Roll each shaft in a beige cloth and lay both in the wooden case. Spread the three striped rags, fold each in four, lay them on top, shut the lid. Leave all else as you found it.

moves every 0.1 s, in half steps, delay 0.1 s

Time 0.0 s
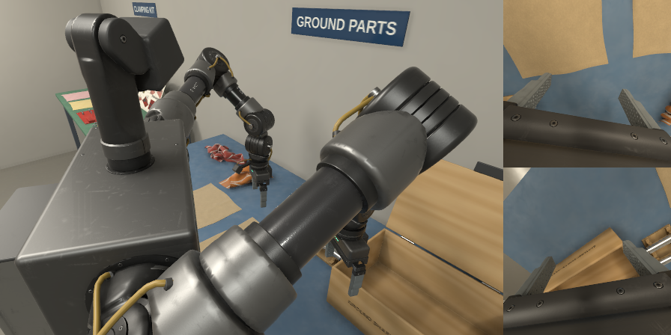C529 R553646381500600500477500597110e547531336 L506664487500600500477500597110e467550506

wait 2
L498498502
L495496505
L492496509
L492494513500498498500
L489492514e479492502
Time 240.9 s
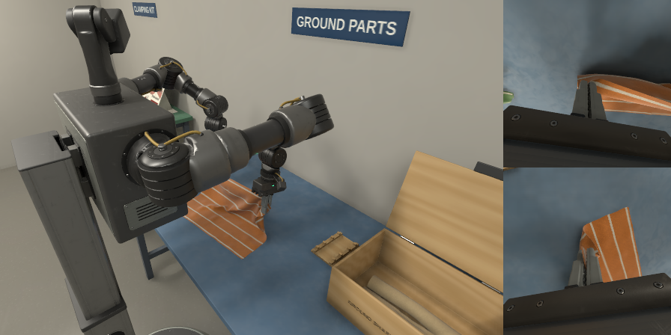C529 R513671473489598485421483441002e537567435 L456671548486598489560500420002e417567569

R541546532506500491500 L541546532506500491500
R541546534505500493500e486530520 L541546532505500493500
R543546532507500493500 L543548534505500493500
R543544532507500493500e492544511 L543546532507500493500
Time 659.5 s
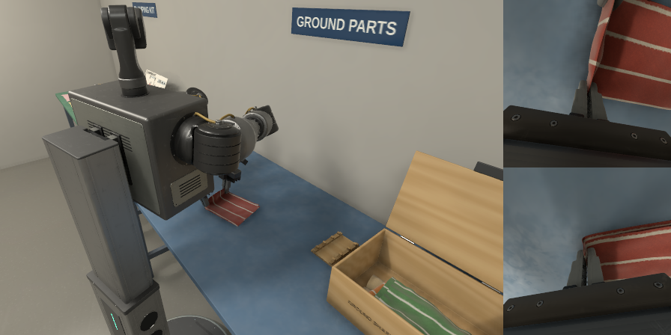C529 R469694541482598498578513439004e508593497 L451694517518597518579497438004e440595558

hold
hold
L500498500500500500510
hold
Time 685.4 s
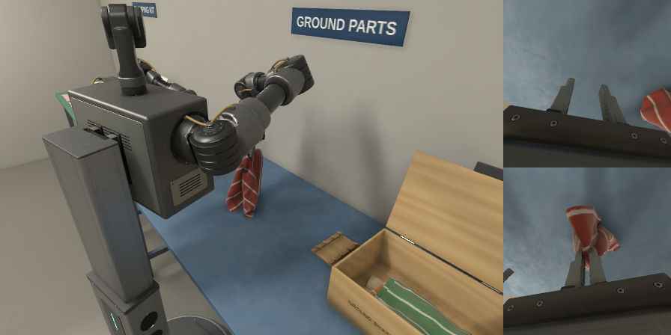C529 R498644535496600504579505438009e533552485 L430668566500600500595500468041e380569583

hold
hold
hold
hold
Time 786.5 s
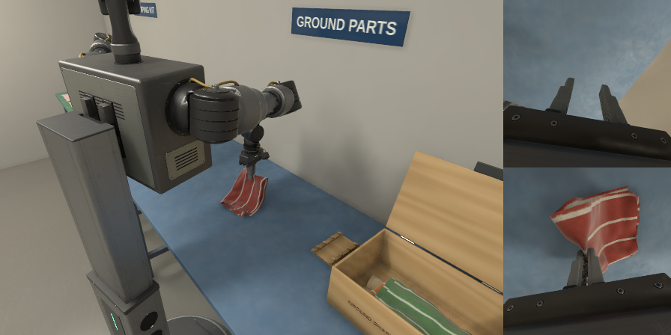C529 R499671534497600499440497420004e527570489 L408641574500600500438500422042e355544580

R492450474506496499500
R497452473506494499500
R502452468506490499500e534460482
R511454461506484499500e539460476
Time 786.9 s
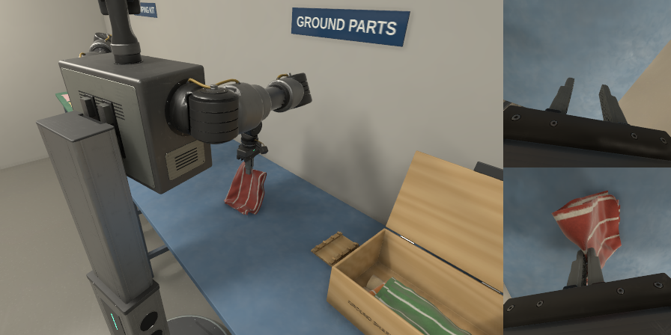C529 R497661529497600503443501418004e534563486 L408642574500600500438500422042e355544580

R520454457506478499500e546460468
R525458452506474499500e549464462
R529458450506472499500e548458458
R529462450504472499500
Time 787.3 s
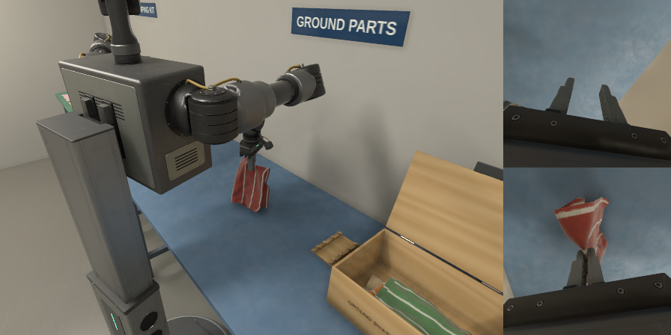C529 R500652521498600508454506411004e543556480 L408642574500600500438500422042e355544579

R531464451504472499500
R531462451506474499500
R531464451506474499500
R528466456506476499500
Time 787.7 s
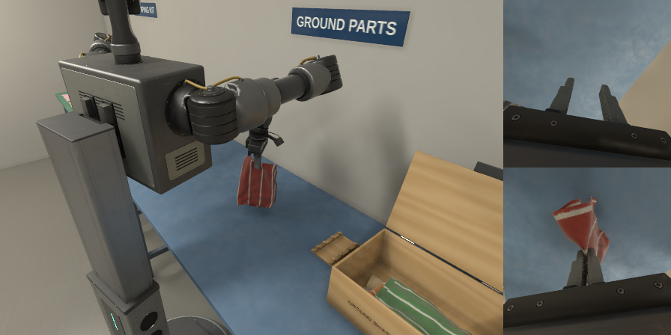C529 R506645511497599512472510405004e552548471 L408641574500600500438500422042e355544580

R523472463504480499500
R514480476502488498500
R506492489500494498500
hold
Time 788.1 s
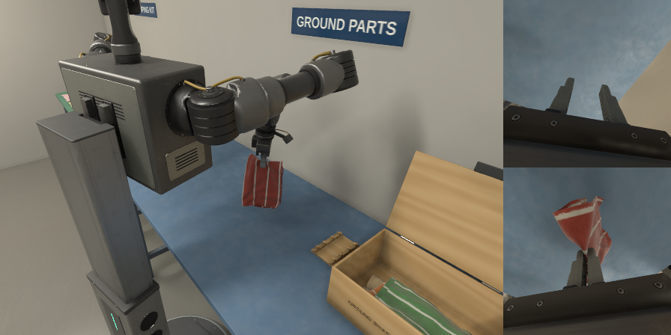C529 R511639503496599515485514402004e558544462 L408641573500600500438500422042e355544580

hold
hold
hold
hold
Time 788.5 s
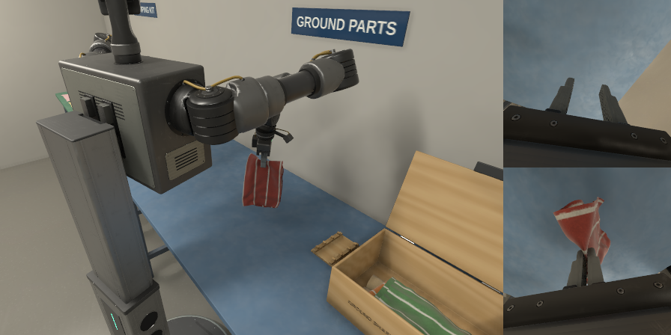C529 R511639504496599515486514402004e558544462 L408642574500600500438500422042e355544580

hold
hold
hold
hold
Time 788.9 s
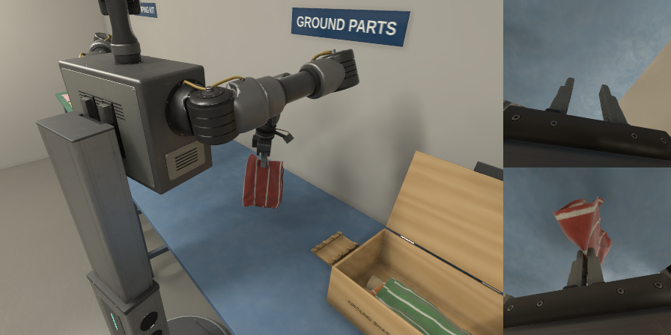C529 R511639503496599515486514402004e558544462 L408641574500600500438500422042e355544580

hold
hold
hold
hold
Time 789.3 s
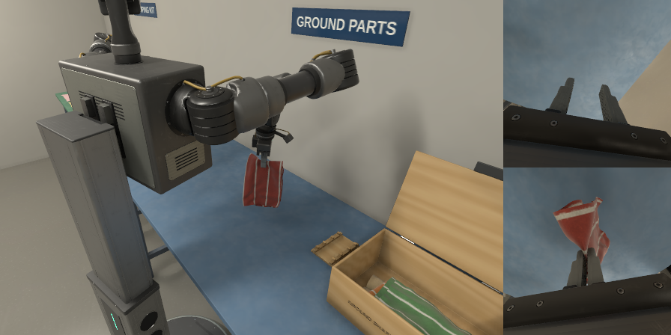C529 R511639503496599515486514402004e558544462 L408641574500600500438500422042e355544580

hold
hold
hold
hold
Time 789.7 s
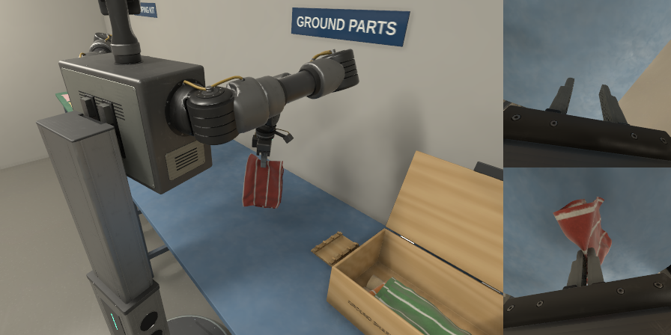C529 R511639503496599515486514402004e558544462 L408641574500600500438500422042e355544580

hold
hold
hold
hold
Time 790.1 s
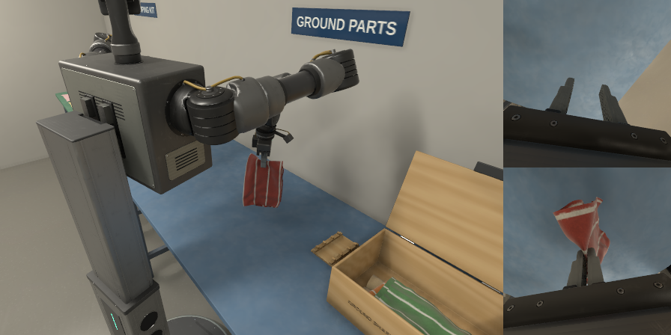C529 R511639503496599515486514402004e558544462 L408641574500600500438500422042e355544580

hold
hold
hold
hold
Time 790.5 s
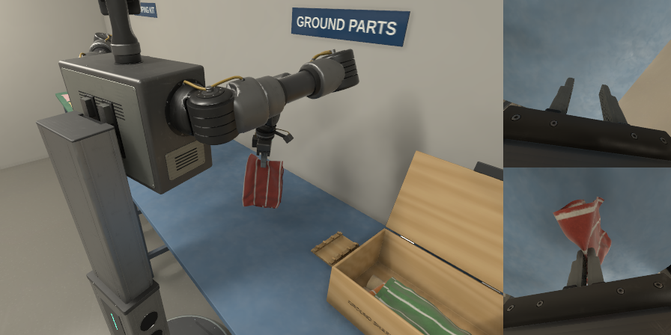C529 R511639503496599515486514402004e558544462 L408641574500600500438500422042e355544580

hold
hold
hold
hold
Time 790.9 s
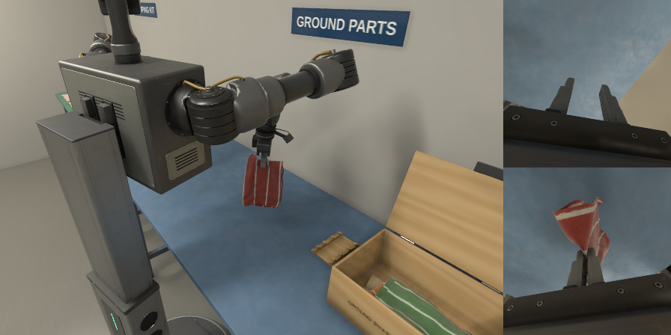C529 R511639503496599515486514402004e558544462 L408641574500600500438500422042e355544580

hold
hold
hold
hold
hold
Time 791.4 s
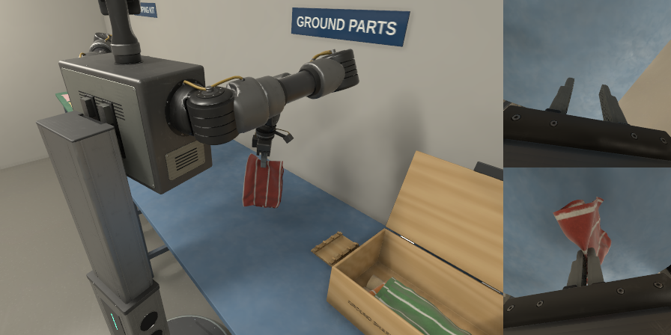C529 R511639503496599515486514402004e558544462 L408641574500600500438500422042e355544580

R510492490500496500500
R522486480502492498500
R539478466504488499500
R548472458504484499500
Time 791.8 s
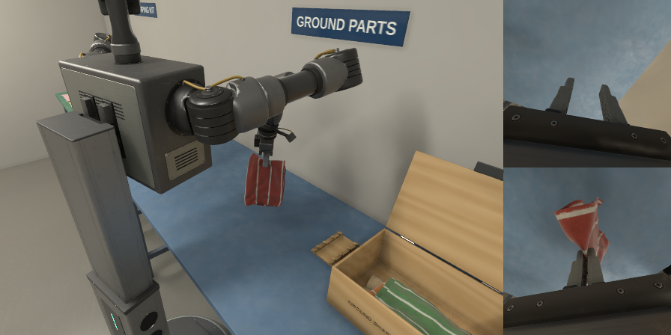C529 R514637501497599515489515402004e560543459 L408642574500600500438500422042e355544580

R560464448505482497500e539470416
R565460443505478495500e537466405
R570460439505478495500e538470389
R570460439505476495500
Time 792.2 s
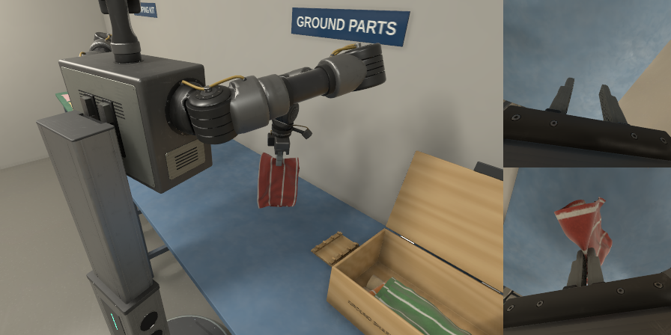C529 R526630491496598518503518402004e568538443 L408641574500600500438500422042e355544580

R570458439505478495500
R570458439505476497500
R570460437505478497500
R568464437505478495500
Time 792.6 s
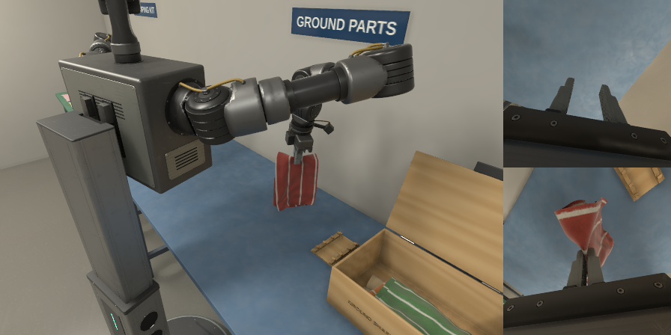C529 R540622479496598522519522404004e573535419 L408641574500600500438500422042e355544580

R565468430509480494500
R562472428512482492500e490518362
R560478423514486492500e481528358
R558482423514488490500e471538365
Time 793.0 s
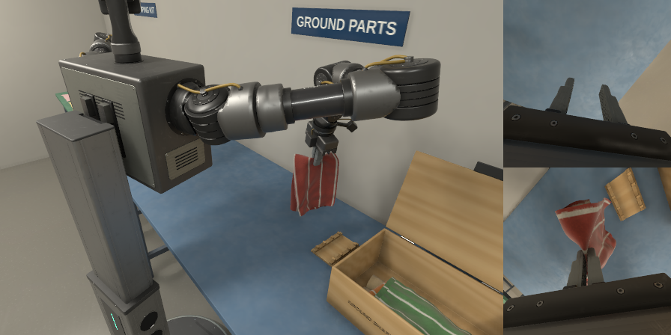C529 R553616465497596528533527409004e573537392 L408641574500600500438500422042e355544580

R559486421514488490500e463552367
R557486419514486490500e452556372
R557484419516486493500
R557484421514488492500
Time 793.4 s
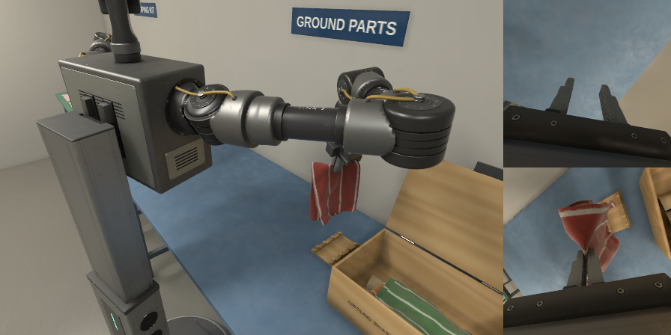C529 R564613449500593537542534416004e566546366 L408641574500600500438500422042e355544580

R557486419510488492500
R555490418506490491500
R554496416501492492500e459528448
R554498414495494493500e463508459
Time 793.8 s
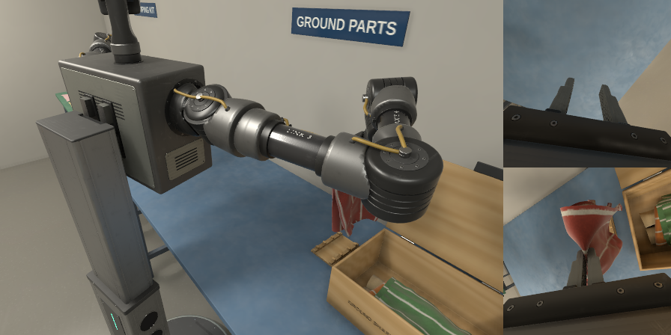C529 R575610433501590544550537422004e555558348 L408641573500600500438500422042e355544580

R554500412493494493500e471492466
R554500412493494493500e473482469
R554500412493494493500e474478473
R554500414491494492500e479472480
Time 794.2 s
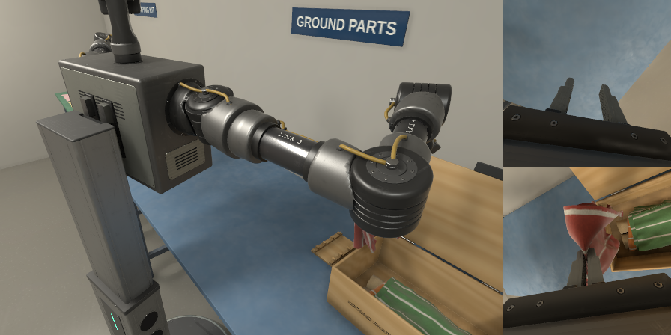C529 R586610415503591541555533423004e548558341 L408641574500600500438500422042e355544580

R553500422491494492500e486470487
R552502426489496492500e491468492
R551502432489500492500e494470497
R550504434487500492500e500472502
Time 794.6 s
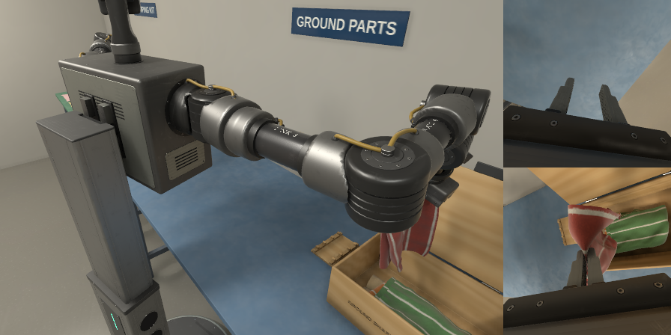C529 R596610399507593536559525423004e545553337 L408641574500600500438500422042e355544580

R550504434487500494500e503468505
R551504432487500494500e505468507
R551504432489500494500e505470507
R551504432489500492500e508470512
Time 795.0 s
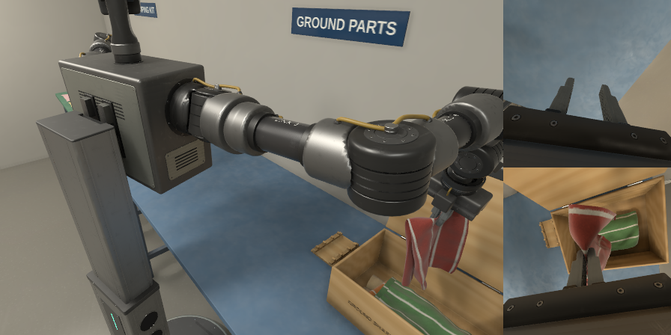C529 R606611385511595529560517422004e545547338 L408641574500600500438500422042e355544580

R551504432487500492500e510470514
R548506433487500494500e511472516
R543514441487500494500e513480517
R537524452489500496500e517488519
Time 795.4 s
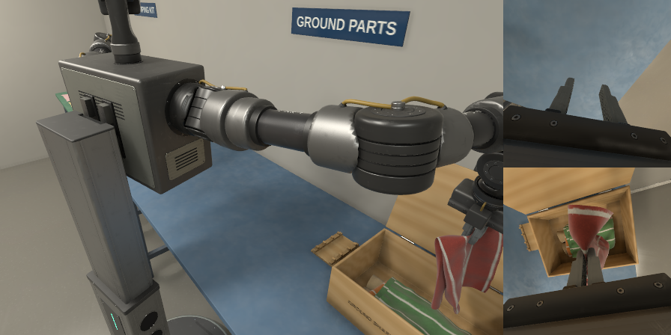C529 R616612372515597521561508421004e547541340 L408641574500600500438500422042e355544580

R527536464488500498500
R518542477489500502500
R511546486489500502500
R508546491489500502500
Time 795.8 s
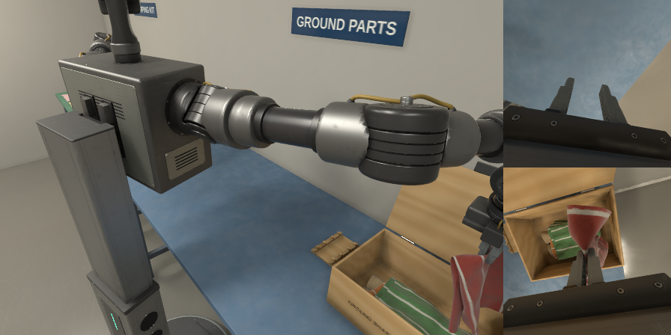C529 R621619365515598514561502421004e550541344 L408641574500600500438500422042e355544580

R506548491489500502500
R503546492491500505500
R503544494491500505500
R503536496493500503500
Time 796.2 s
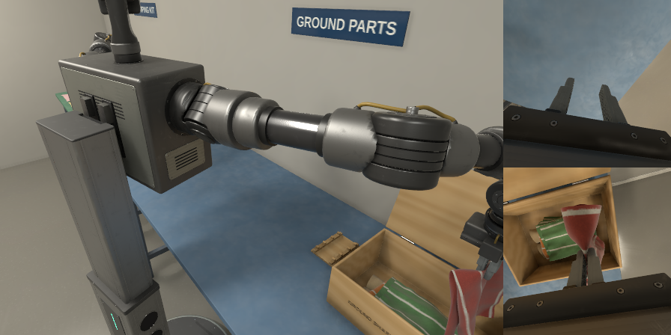C529 R622628363512599508561499421004e554545348 L408641574500600500438500422042e355544580

R503524496
R500508498498500500500
hold
hold
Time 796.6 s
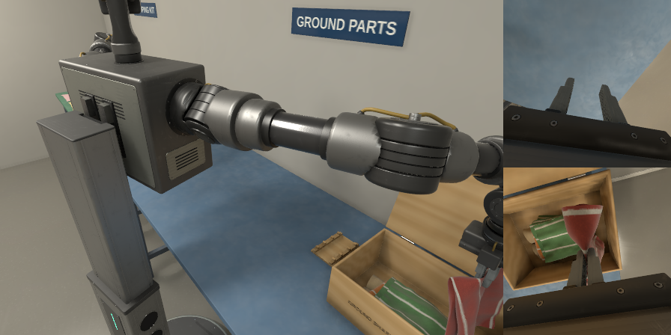C529 R622633363511599506561497421004e556548350 L408641574500600500438500422042e355544580

hold
hold
hold
hold
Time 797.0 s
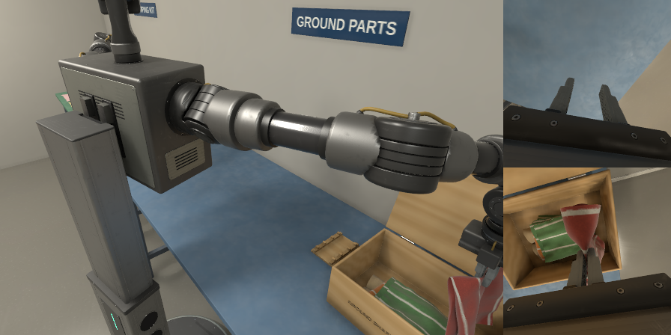C529 R622632363511599505561497421004e556548350 L408641574500600500438500422042e355544580

hold
hold
hold
hold
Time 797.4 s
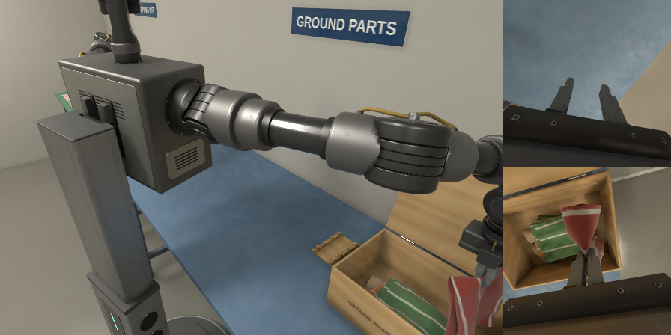C529 R622632363511599505561497421004e556548350 L408641574500600500438500422042e355544580

hold
hold
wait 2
R500502500
R500510498498500500500
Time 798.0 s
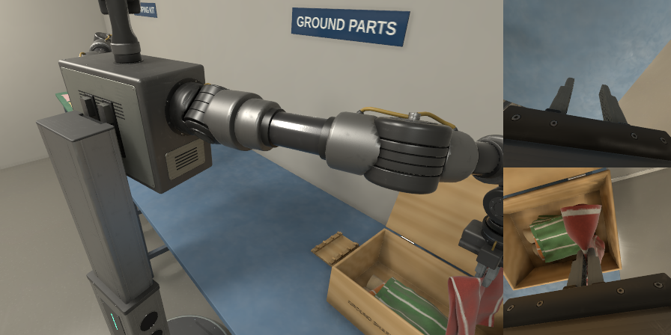C529 R622632363511599505561497421004e556548350 L408641574500600500438500422042e355544580

R500520498
R498526500496500499500
R495528503
R490526510496500499500
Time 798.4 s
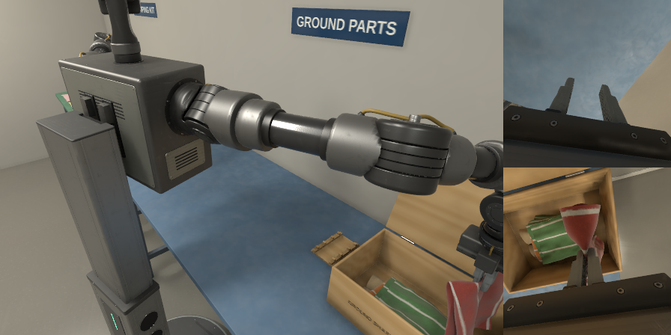C529 R622636363512599504561496421004e556549350 L408641574500600500438500422042e355544580

R485524518
R479520525498500500500
R477516528498500498500
R476516532496500497500
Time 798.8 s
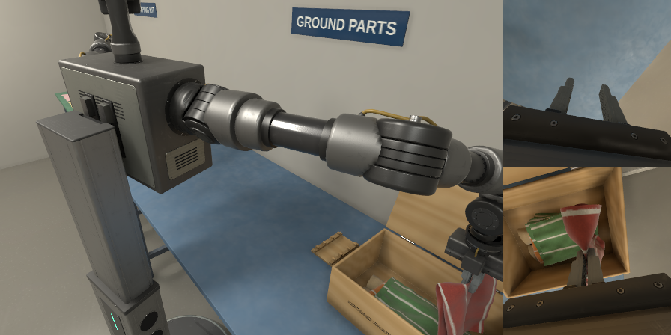C529 R619641366512599502561494421004e556549350 L408641574500600500438500422042e355544580

R474518532
R476522530498500500500
R477524528496500497500
R479530529496500497500
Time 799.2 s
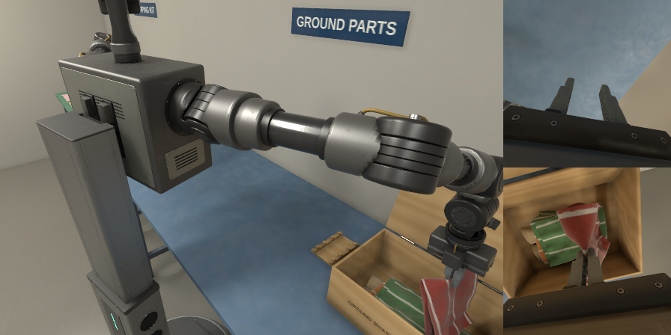C529 R614645372513599500561492421004e555548349 L408641574500600500438500422042e355544580

R479536529496500497500
R479542527494500497500
R481542525494500497500
R481542525494500497500
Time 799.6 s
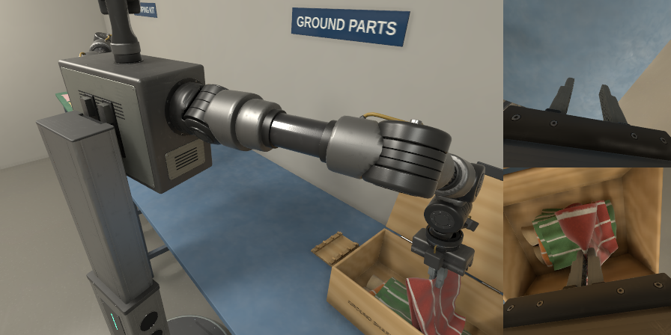C529 R610652378515599496560488421004e557551350 L408641574500600500438500422042e355544580

R481540525494500497500
R479542525494500497500
R479542525494500497500
R481542525495500495500
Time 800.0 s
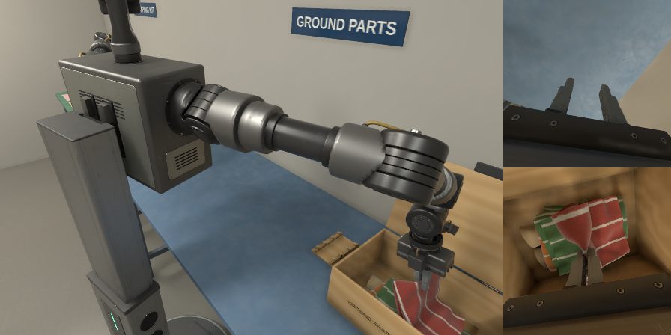C529 R606661383517598493560484422004e559556353 L408641574500600500438500422042e355544580

R483540525495500495500
R481542525494500497500
R482540523494500497500
R484532520496500497500
